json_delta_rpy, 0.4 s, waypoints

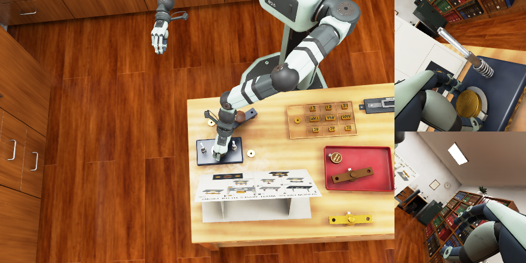R 501 -291 197, 58 47 -67, 61 29 74, 38, tips 12 14 104, 20 65 105, 5 65 105, -8 34 56. L 626 127 42, -1 -6 -100, -88 -47 4, 48, tips 13 -9 104, 20 -70 106, 5 -68 105, -9 -36 47. Base. Camera 895 516 1637, -16 -30 -94, -69 72 -11

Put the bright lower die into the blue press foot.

{"right": {"position": {"x": -0.1, "y": 0.6, "z": 0.2}, "thumb": {"thumb_x": 0.1, "thumb_y": 0.7, "thumb_z": 0.0}, "index": {"index_x": 0.0, "index_y": -0.8, "index_z": 0.0}, "middle": {"middle_x": 0.0, "middle_y": 0.1, "middle_z": 0.0}, "ring": {"ring_x": 0.0, "ring_y": 0.0, "ring_z": 0.1}}, "left": {"position": {"x": -0.2, "y": 1.3, "z": 18.3}, "rotation": {"roll": -0.2, "pitch": 0.0, "yaw": -0.5}, "grip": 0.54, "thumb": {"thumb_x": -1.0, "thumb_y": -2.0, "thumb_z": 0.0}, "index": {"index_x": 0.0, "index_y": 2.1, "index_z": 0.0}, "middle": {"middle_x": 0.8, "middle_y": -0.3, "middle_z": 0.3}, "ring": {"ring_x": 0.0, "ring_y": 2.0, "ring_z": 8.0}}, "base": {"forward": -0.1, "left": 0.6, "turn_left": 0.0}}
